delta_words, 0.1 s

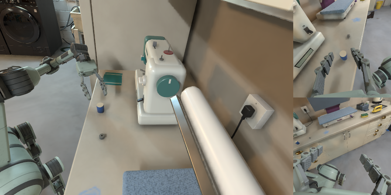R -660 250 84, 81 56 -18, -41 32 -85, 116. L -184 443 588, 46 53 -71, -84 0 -54, 60. Camera 525, 5 60 80, 100 -9 0

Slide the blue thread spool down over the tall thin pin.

R right 0 L right 7 down 19 near 9
